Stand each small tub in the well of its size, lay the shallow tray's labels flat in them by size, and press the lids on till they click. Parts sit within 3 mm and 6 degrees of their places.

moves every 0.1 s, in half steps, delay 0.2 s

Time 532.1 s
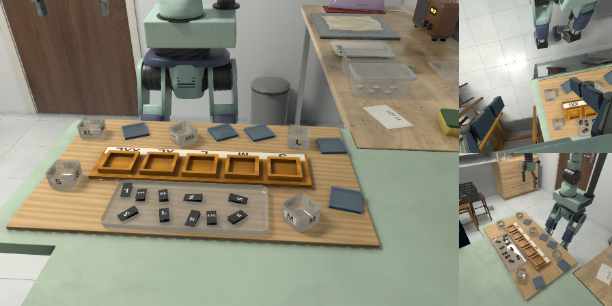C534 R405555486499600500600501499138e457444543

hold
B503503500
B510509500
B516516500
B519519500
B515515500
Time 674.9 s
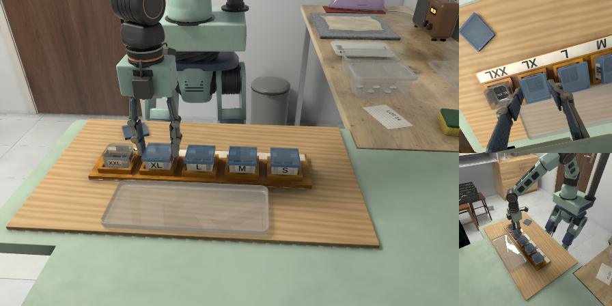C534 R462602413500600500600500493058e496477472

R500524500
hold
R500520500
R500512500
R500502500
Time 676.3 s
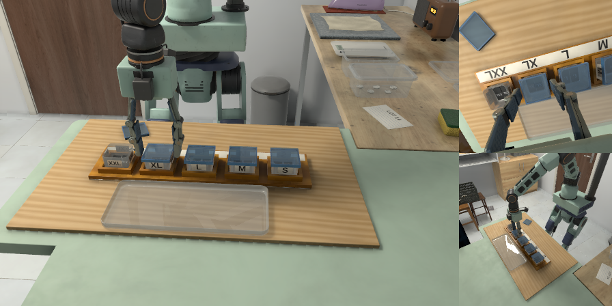C534 R462603413500600500600500493070e496478472

R500470500
R493464514500496500500
R480472539500488500500e493468526
R467484561500484500500e483464530
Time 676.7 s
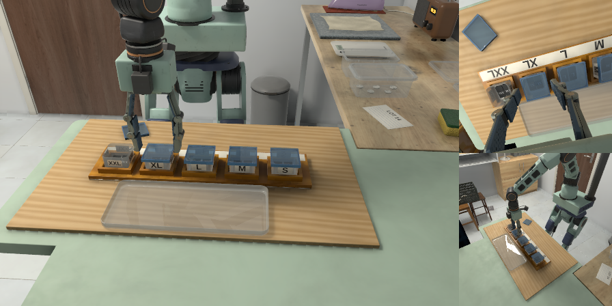C534 R461599413500600500600500494070e496476473

R462492573500480500500e473462533
R458498581502478499500e467462532
R458500581502478499500
R456504582500478500500
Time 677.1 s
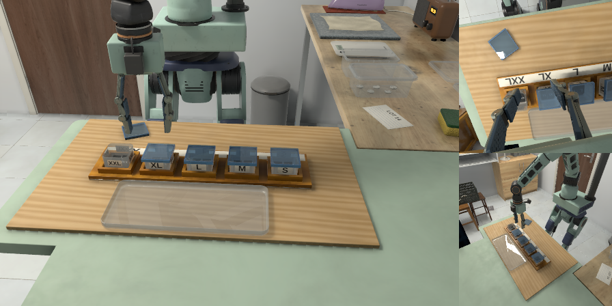C534 R454596427500600499600500507070e492468480

R459510580501480502500
R460522577501480502500
R463540569500478500500
R474548550500482500500
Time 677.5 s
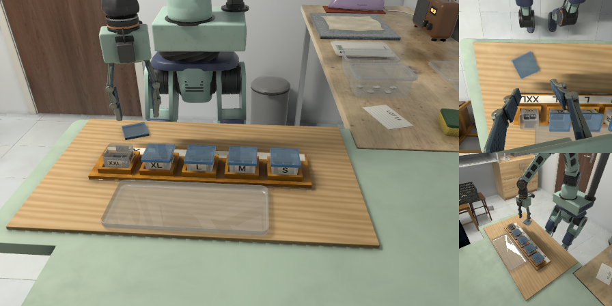C534 R443598446500600499597500525070e481460487

R486542527503486500500
R496528508
hold
R500502500498500501500
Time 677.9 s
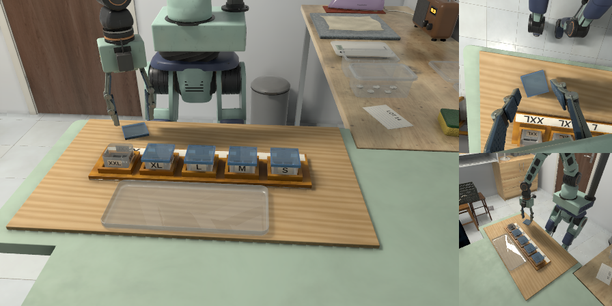C534 R440606453500600500594500535070e474461485

hold
R500500500500500500500
R499508498500500500503
R498524501
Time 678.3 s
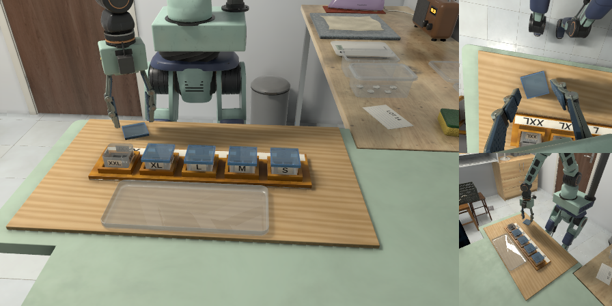C534 R440607453500600499594500535070e473462484

R500530503
R498524501e495516481
R500512500e500510487
R500504500e499504496
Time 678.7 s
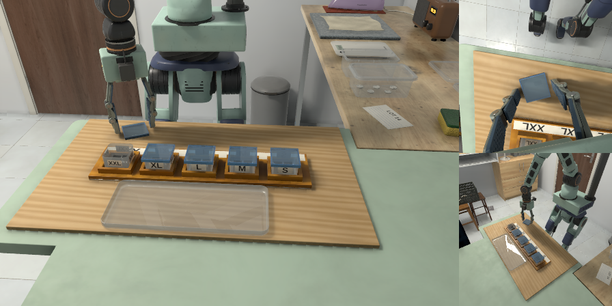C534 R439612454500600500594500535073e472465480

R498500501500500500500
hold
R500500500
R500500500500500500474
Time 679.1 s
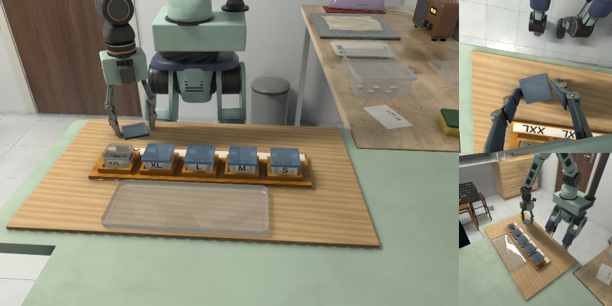C534 R439613454500600500593500536073e472465479

hold
hold
hold
hold
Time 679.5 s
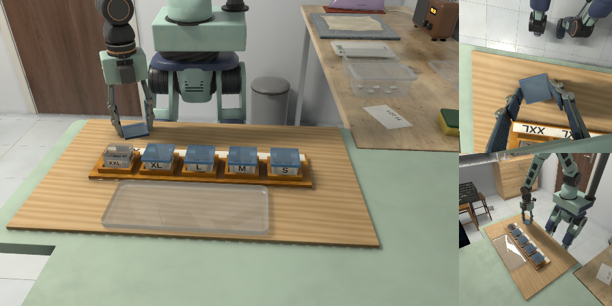C534 R439613454500600500593500536058e472465479

hold
R502492499
R502480499
R499462493499504498500
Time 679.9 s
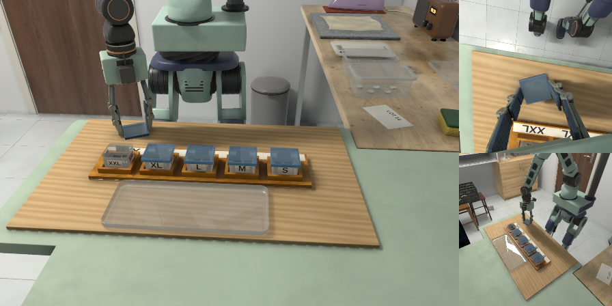C534 R439613454500600500593500536058e472465479

R499444483497514497500
R500442462497520497500
R499452436497524497500
R499466413496526495500
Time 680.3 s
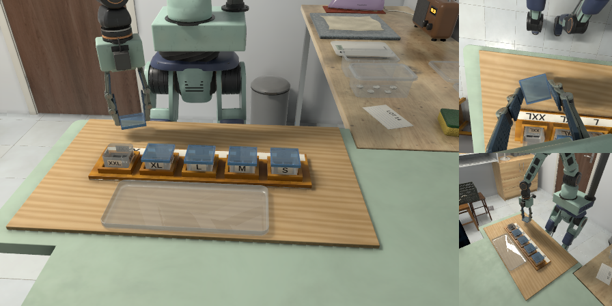C534 R439602449501600498596499527058e475460486

R497482404495528494500
R495494403495528494500e509536457
R497498402495526494500e508542452
R500502418496522495500
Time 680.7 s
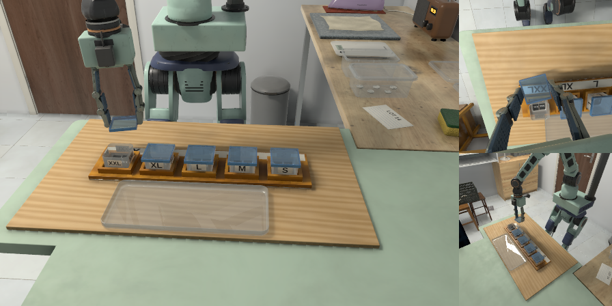C534 R439597430505600495600496506058e479466479

R497508443495516497500
R499508467496510498500
R498504488
hold
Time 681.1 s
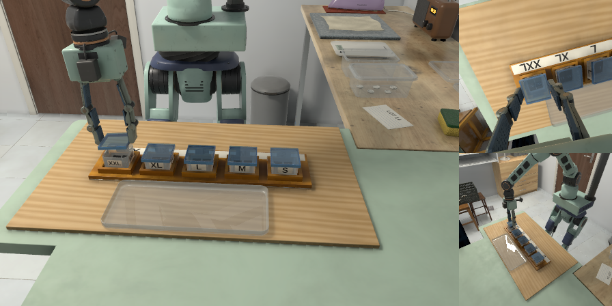C534 R439598417507599492600493494058e479472473

R500500500499500498500
hold
hold
R501510502
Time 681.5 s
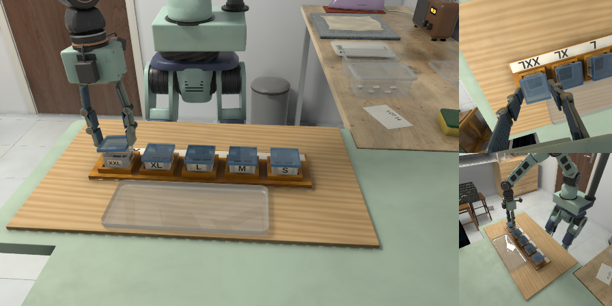C534 R439598416507599492599492494058e478472473

R501520502
R502516499
R502506496501500502500
R503504495506500508500
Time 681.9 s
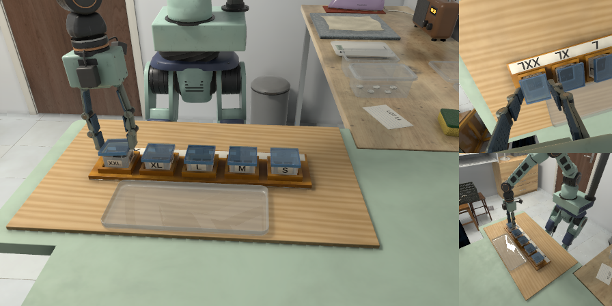C534 R439601416507599492599492494058e478473472

R503508497513500513500
R502508499510500510500
R500506500507500505500
hold
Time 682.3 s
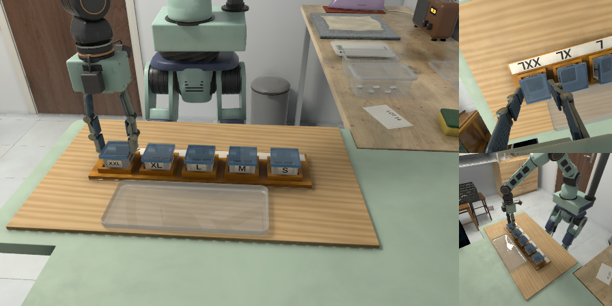C534 R440602415501600498600499493058e483477469

hold
R500510500
R500520500
R501522502
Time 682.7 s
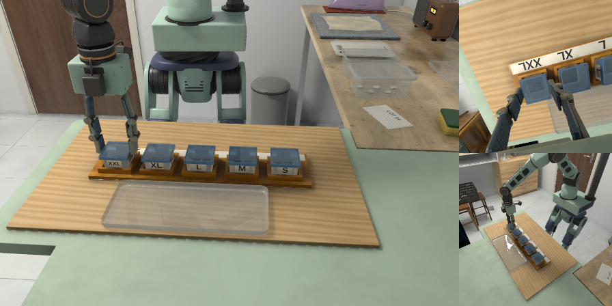C534 R440602415500600499600500493058e483478468

R501526502
R501524502
R501522502
R500512500
R500504500500502500500
R500502500
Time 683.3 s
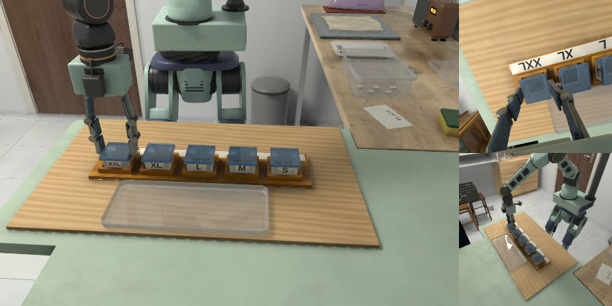C534 R440603415500600499600500493058e483478468

hold
hold
R500502500500500500512
hold
hold
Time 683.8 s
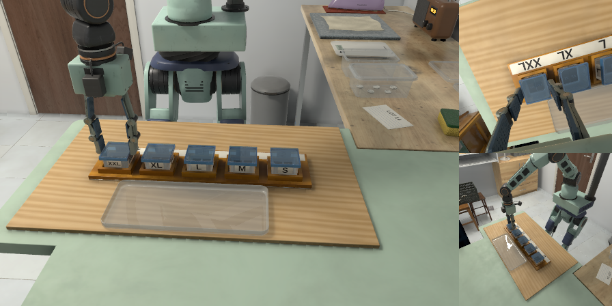C534 R440603415500600499600500493058e483478468

hold
R500490500
R500472500
R501450507e512478521
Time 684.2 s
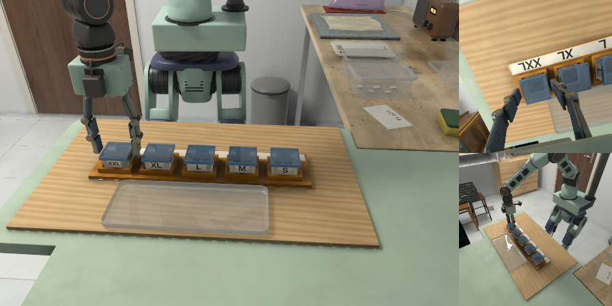C534 R440603415500600499600500493070e483478468

R502432519
R504426536
R506426557
R507438562
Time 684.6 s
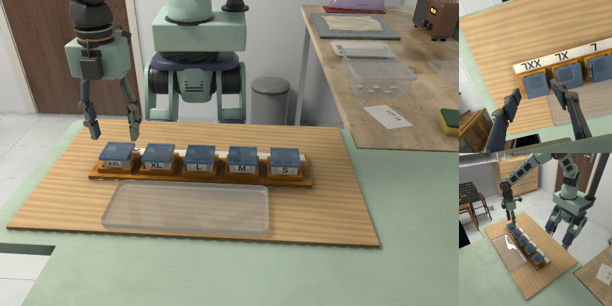C534 R440593417500600499600500493070e485472474

R504456549503500500500
R502476527
R500492510
hold
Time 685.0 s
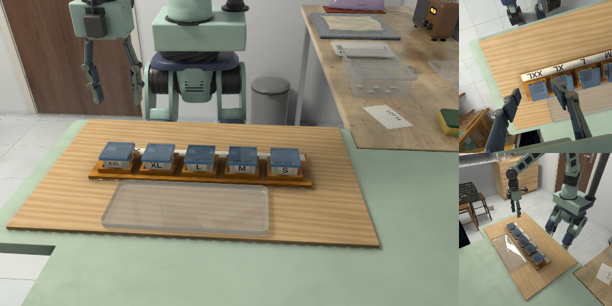C534 R441579429500600499600500493070e486460488

hold
hold
hold
hold
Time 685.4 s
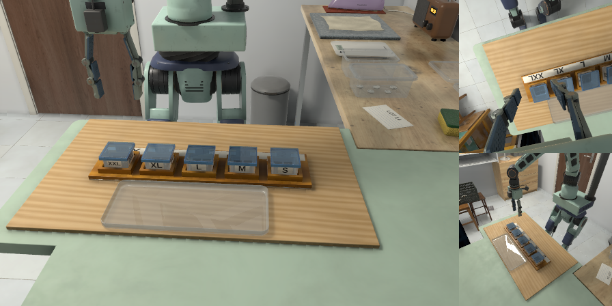C534 R441578430500600499600500493070e486460488

hold
hold
hold
hold
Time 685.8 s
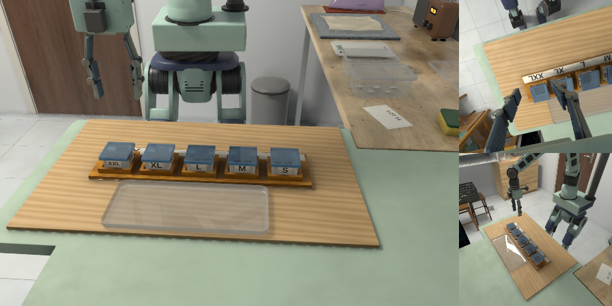C534 R441578430500600500600500493070e486460488

hold
hold
hold
hold
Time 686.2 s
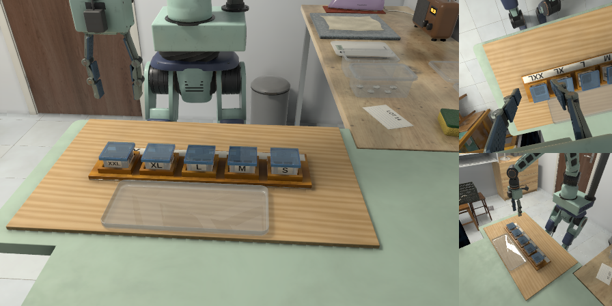C534 R441578430500600500600500493070e486460488

done
